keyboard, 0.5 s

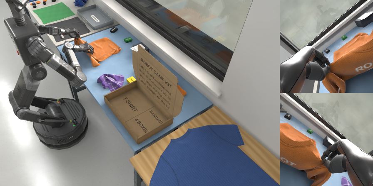R -412 1250 1620, 37 89 26, 73 -46 51, 0, tips 15 48 121, 24 56 125, 3 56 125, -12 51 122, -28 53 109. L -559 1250 1834, 38 89 26, -73 46 -51, 0, tips 17 -48 121, 21 -61 126, 4 -55 124, -12 -52 122, -28 -54 109. Base. Camera 1385, 0 74 68, 100 -1 0

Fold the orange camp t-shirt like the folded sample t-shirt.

R> a35 f45 s25 j1 L> a36 f46 s25 k1 j1
